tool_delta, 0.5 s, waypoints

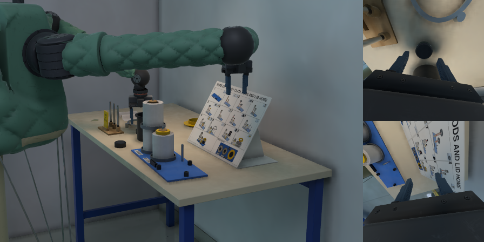R 215 415 2146, 0 100 0, 94 0 35, 58. L -189 637 2547, 0 100 0, 100 0 9, 72. Base. Camera 697, 0 24 97, 100 0 0

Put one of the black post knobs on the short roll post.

R500500500500500500500 L502501518 B500500500
